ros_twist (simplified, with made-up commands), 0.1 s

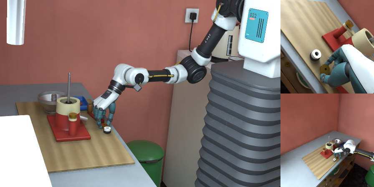R 452 -359 24, 0 0 -100, 99 14 0, 12, tips 14 27 124, 15 64 125, 7 44 67, -10 40 60, -21 39 54. Base. Camera 1273 969 714, -56 -76 -33, -82 57 8

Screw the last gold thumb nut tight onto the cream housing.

twist: {linear: {x: -0.002, y: -0.001, z: 0.022}, angular: {x: 0.00, y: 0.00, z: 0.00}}
gripper: {position: 0.000}
thumb: {thumb_x: 0.000, thumb_y: 0.000, thumb_z: 0.000}
index: {index_x: 0.000, index_y: -0.013, index_z: 0.001}
middle: {middle_x: 0.000, middle_y: 0.000, middle_z: -0.014}
ring: {ring_x: 0.001, ring_y: 0.004, ring_z: -0.014}
little: {little_x: -0.002, little_y: 0.006, little_z: -0.010}
cmd_vel: {linear: {x: 0.000, y: 0.000}, angular: {z: 0.00}}
